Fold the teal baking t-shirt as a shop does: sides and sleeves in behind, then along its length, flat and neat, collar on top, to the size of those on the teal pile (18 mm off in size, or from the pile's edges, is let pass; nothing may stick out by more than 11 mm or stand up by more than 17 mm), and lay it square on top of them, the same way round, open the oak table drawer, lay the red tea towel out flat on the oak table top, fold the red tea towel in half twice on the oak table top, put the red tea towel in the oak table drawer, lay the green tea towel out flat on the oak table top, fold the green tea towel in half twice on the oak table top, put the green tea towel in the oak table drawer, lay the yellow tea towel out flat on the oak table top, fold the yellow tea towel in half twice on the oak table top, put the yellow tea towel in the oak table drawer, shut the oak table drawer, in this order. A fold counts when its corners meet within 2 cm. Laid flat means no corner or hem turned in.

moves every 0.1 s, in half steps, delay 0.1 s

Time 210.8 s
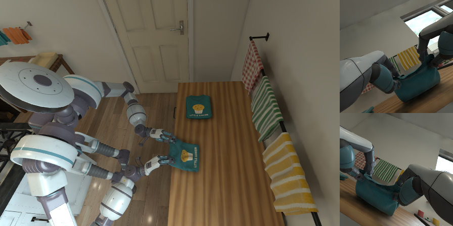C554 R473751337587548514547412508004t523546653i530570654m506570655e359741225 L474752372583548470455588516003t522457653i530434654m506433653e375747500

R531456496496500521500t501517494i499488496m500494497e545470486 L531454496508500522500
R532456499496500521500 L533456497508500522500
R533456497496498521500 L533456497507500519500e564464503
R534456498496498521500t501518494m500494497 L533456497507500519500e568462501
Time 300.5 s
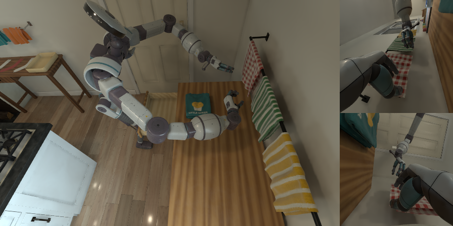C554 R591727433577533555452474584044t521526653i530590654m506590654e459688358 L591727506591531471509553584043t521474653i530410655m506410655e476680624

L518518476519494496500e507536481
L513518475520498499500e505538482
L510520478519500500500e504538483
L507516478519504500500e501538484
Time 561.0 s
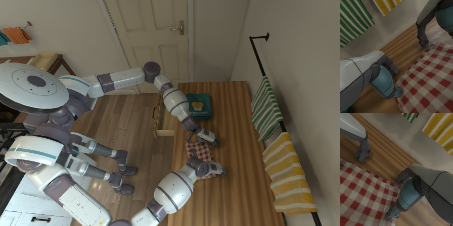C554 R532769323494600500600506505112t521491653i530623655m506624655e424694244 L531773372504600498402504519052t522478653i530406655m506406654e445685473

Ri500505499m500503500
hold
hold
L500500500500500500500
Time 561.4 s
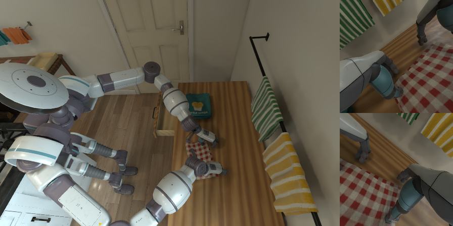C554 R532768323495600500600505505119t521487652i530630653m506630654e424694244 L531773372504600498402504519052t521478653i530406655m506406654e445686473

hold
Lt500499501
hold
hold
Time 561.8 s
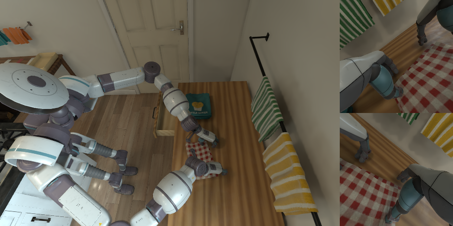C554 R532768323495600500600505505119t521487652i530630654m506630654e424694244 L531773372504600498402504519052t521478653i530406655m506406654e445685473

hold
hold
Lt500500499
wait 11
Lt500500501
hold
hold
hold
hold
R498492499499500497500t500503501i500497501m500497500 Lt500501499
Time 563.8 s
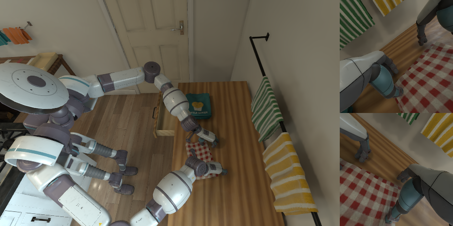C554 R532768323495600500600505505119t521487652i530630654m506630654e424694244 L531773372504600498402504519052t521478654i530406655m506406654e445685473

R496482500500498493500
R492474497502498489500
R489474495501498487500 L500502500
R483480494500496486500
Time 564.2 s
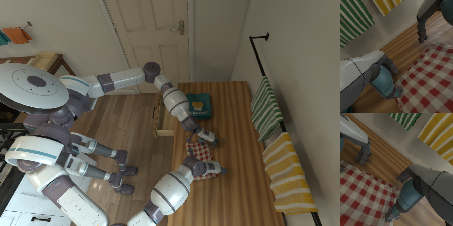C554 R531763322503600500600497507117t521490653i530626655m506627654e421694240 L531773372504600498402504519052t521478653i530406655m506406654e445685473

R477486495501496487500
R469494492501498491500
R463500491500500496500e473498471
R468506491501500498500 Lt500500501
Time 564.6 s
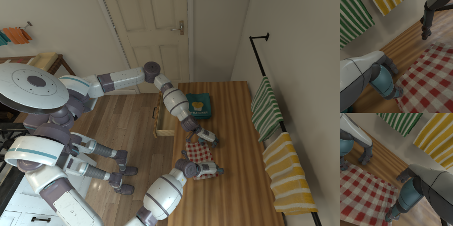C554 R526762321510599501599490508117t521490653i530626655m506627654e416695235 L531773372504600498402504519052t521478653i530406655m506406654e445685473

R478510493
R489516498
R500518500
hold
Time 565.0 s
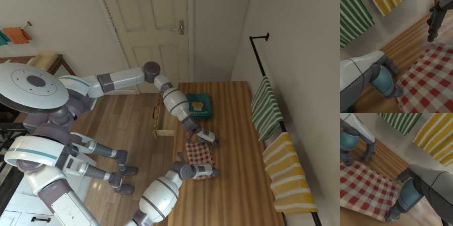C554 R521764320511599501599489508117t521490653i530626655m506627654e413695232 L531773372504600498402504519052t521478654i530406655m506406654e445685473

hold
hold
Lt500500499
R500502500
R502504501
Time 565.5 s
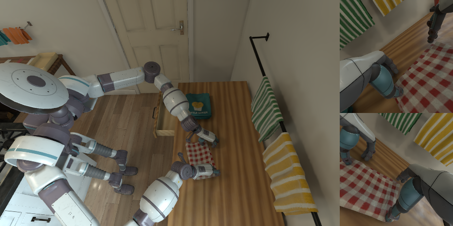C554 R522765320510599501599490508117t521490653i530626655m506627654e413696232 L531773372504600498402504519052t521478654i530406655m506406654e445685473

R502506501
R504506500
R506506502
R507506500
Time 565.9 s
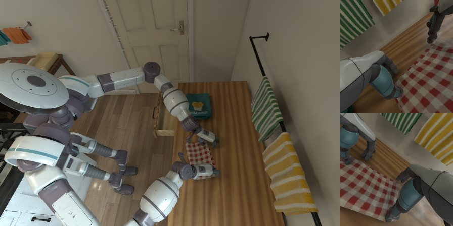C554 R522766320510599501599490508117t521489652i530626655m506627654e413697233 L531773372504600498402504519052t521478653i530406655m506406654e445685473

R507506500 Lt500500501
R509506501
R509508501
R508508498t501501500
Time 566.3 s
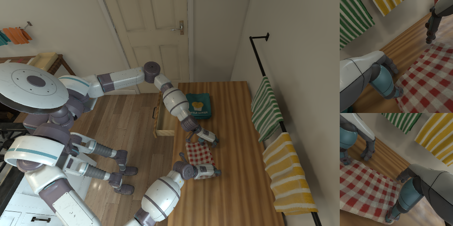C554 R524766321510600501599490508118t521489652i530626655m506627654e414697234 L531773372504600498402504519052t521478653i530406655m506406654e445685473

R508506498
R509502501
R508502503
hold
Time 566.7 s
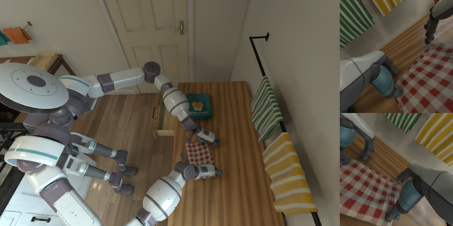C554 R525767320510599501599490508116t522490652i530626655m506627654e415697235 L531773372504600498402504519052t521478654i530406655m506406654e445685473

hold
Lt500500499
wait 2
R497502501499500497500
R494502498500500496500
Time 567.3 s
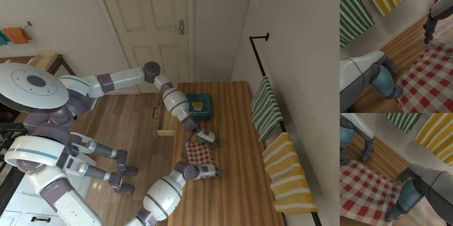C554 R526768321510599501599490508117t522490652i530626655m506627654e415698235 L531773372504600498402504519052t521478653i530406655m506406654e445685473

R494502498500500496500
R497502498500500496500 Lt500500501
R500502500
R504502500
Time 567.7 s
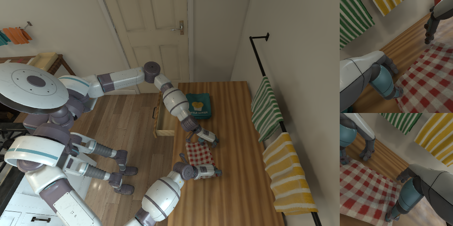C554 R525768320514599501599486508116t522490652i530626655m506627654e413699234 L531773372504600498402504519052t521478653i530406655m506406654e445685473

R504500500
hold
hold
hold
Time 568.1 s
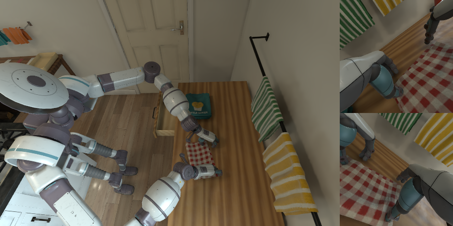C554 R526768320514599501599486508116t522490652i530626655m506627654e413699234 L531773372504600498402504519052t521478654i530406655m506406654e445685473

R507496500
R513492501e509488504
R518494502
R521498501
R525500502 Lt500500499
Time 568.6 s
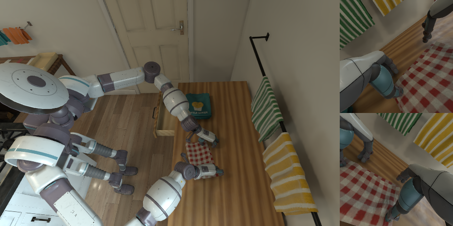C554 R528767321514599501599486508116t522490652i530626655m506627654e415697235 L531773372504600498402504519052t521478654i530406655m506406654e445685473

R528500501
R531502501
R531500501
R531500503
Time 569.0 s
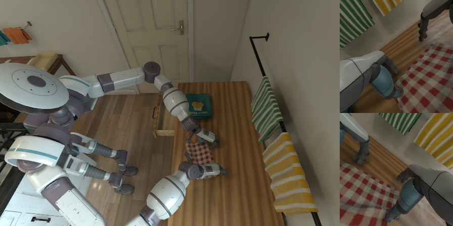C554 R534767321514599501599486508117t522490652i530626655m506627654e418698238 L531773372504600498402504519052t521478653i530406655m506406654e445685473

R531500503
R529500502e517494518 Lt500500501
R529500502e517492518
R531500501
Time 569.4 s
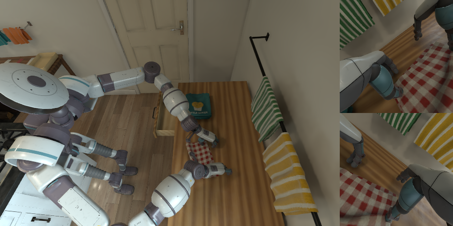C554 R541767321514599501599486508117t522490652i530626655m506627654e422697243 L531773372504600498402504519052t521478653i530406655m506406654e445685473

R532502502
R531500503
R531500503
R531500503
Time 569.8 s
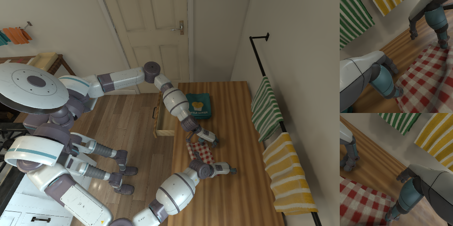C554 R547767322513599501599486509117t522490652i530626655m506627654e425697247 L531773372504600498402504519052t521478653i530406655m506406654e445685473

R530500505
R519500503
hold
hold
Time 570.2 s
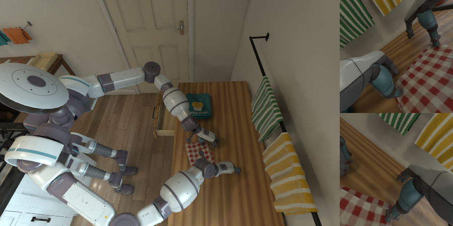C554 R553767323513599501599487508117t522490652i530626655m506627654e428697251 L531773372504600498402504519052t521478653i530406655m506406654e445685473

hold
R501500498
R500498500t500502501m500498500
R494488501500498500500i500498500m500497500
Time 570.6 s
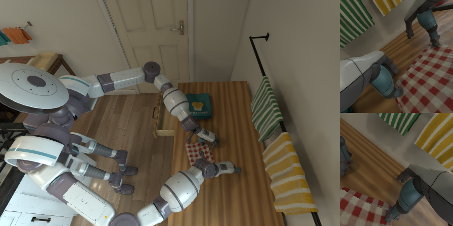C554 R553767322514599501599486508116t522490652i530626655m506627654e428697251 L531773372504600498402504519052t521478653i530406655m506406654e445685473

R487478501500494500500t500505501i500501500m500498500e496482483 Lt500500499
R476472501500492500500i500498499m500496500
R463476502500494500500t500505500i500499499m500494500
R452482500500496500500t499504500i500495499
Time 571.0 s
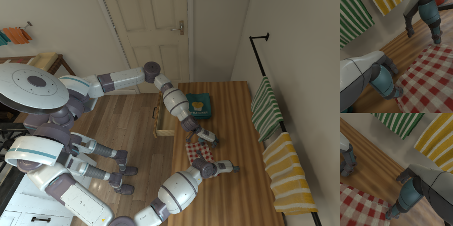C554 R549762323514599502598486512107t522495654i529621656m506623654e427694248 L531773372504600498402504519052t521478653i530406655m506406654e445686473

R442490498t499504500i500497498m500494500
R435494494t500504500m500494501e468496458 Lt500500501
R431496493t500504500i500497499e466494457
R436498492t500503500i500497500m500495500e467496462
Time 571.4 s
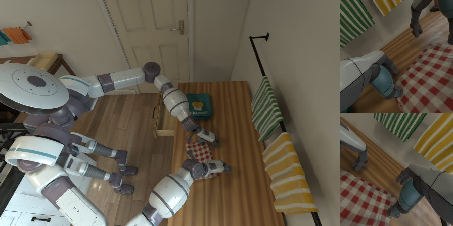C554 R536759322515599502598485514095t521500654i529616655m506615655e420694239 L531773372504600498402504519052t521478653i530406655m506406654e445686473

R442502494t500503500i500496500m500495500e471498467
R451504495t500503500i500496500m500495500
R456508495t500503500i500496500m500495500
R462508497t500503500i500496500
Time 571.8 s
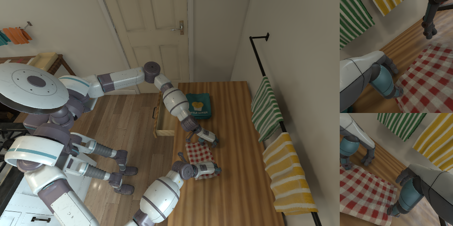C554 R524760321515599502598485514086t522504654i529611655m506610655e414694232 L531773372504600498402504519052t521478653i530406655m506406654e445686473

R467510496t500503500i500496500m500497500
R479512499t500503500
R493512500t500503500
R501512498t500501500
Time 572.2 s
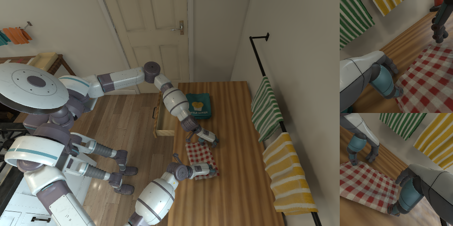C554 R518762320515599502598485514079t522507654i529607655m506606655e410695228 L531773372504600498402504519052t521478653i530406655m506406654e445685473

R501512498t500507500i500495500m500497499
R501510498t500501500i501500500m500500499
R502508501t500504500i500498500m500499500
Rt500498500i500502500m500502501
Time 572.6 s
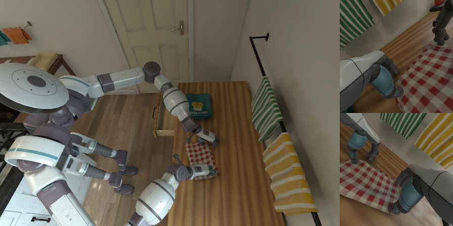C554 R518764320514599502598486514073t522511654i530605655m506605654e410696229 L531773372504600498402504519052t521478653i530406655m506406654e445685473

Lt500501499
Rm500501500
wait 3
R498500499 Lt500500501
hold
